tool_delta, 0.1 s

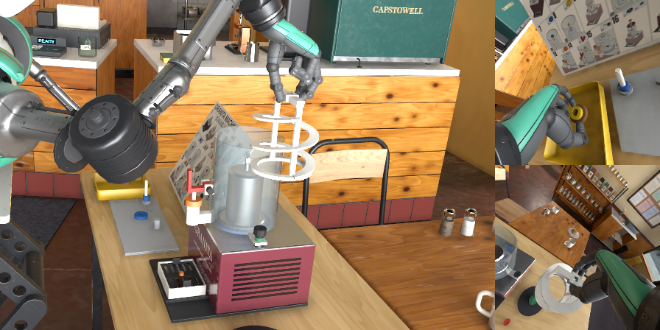R 93 258 1034, 0 100 0, 95 0 32, 18, tips 15 32 124, 24 65 125, 6 65 125, -10 43 56, -22 41 51. L -317 757 1748, -1 100 -1, -72 -1 -69, 19, tips 17 -23 107, 17 -69 108, 6 -45 65, -10 -42 57, -22 -41 52. Base. Camera 790, 3 36 93, 100 -8 0

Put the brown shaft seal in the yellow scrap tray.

R500500500500500500486t503524491i498487496m499488495r500500500l500500500 L501503505500500500485t500498498i501504499r500500500l501501501 B500500500
